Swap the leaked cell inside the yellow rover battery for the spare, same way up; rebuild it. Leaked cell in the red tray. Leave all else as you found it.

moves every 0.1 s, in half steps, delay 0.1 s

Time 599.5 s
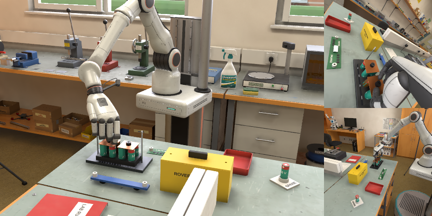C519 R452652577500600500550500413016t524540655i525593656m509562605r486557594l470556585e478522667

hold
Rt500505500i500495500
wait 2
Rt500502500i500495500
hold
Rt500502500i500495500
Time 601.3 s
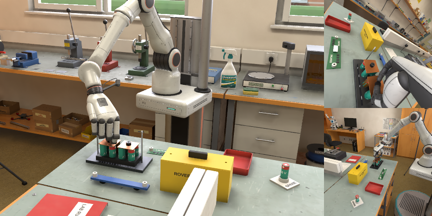C519 R452652577500600500550500413004t525547654i526583657m509561596r486557585l470557577e478522667

R499484502
R499478502m500501496r500501496l500501497
R501470503
R502474501
R502488501m500502498r499502499l500501499
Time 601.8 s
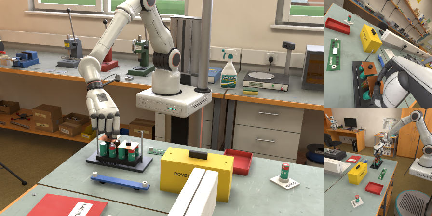C519 R452646577500600499550500413004t525547654i526583657m509562590r486558581l469559573e479520670

hold
R499498502
Rr500502499
R501490503
R501478503
R501462503
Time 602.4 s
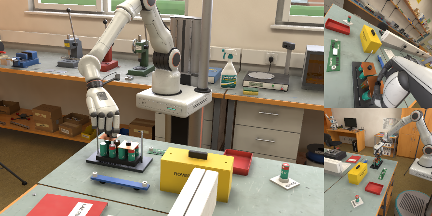C519 R452645577500600500550500413005t525547654i526583657m509564589r486561579l469560572e480519671

R501444503
R499438509500512500500
R498442520502532501500
R496460530503550499500
R496480537500564500500
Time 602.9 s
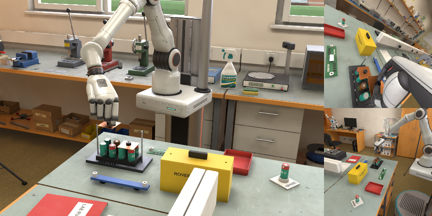C519 R451631579500600500535500406005t525547654i526583657m509564589r486561579l469560572e488512682

R494494541500570500500
R496498535499556502500
R497498524499538502500
R500500519501528503500
R499500518503526502500
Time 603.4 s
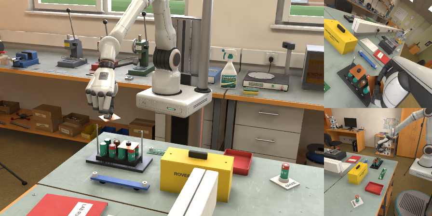C519 R450630587501600499485499401005t525547654i526583657m509564589r486561579l469560572e497507693

R499498518502526501500
R499498518501526503500
R500498516501526503500
R499500513500524500500
R499500513500522500500
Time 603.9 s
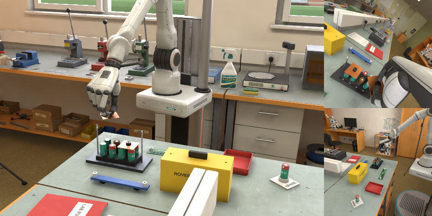C519 R450630592500600500460500408005t525547654i526583657m509564589r486561579l469560572e501506698

R498500515502522501500
R499498513502522501500
R499498513500522500500
R498498515500522500500
R498500515502522501500
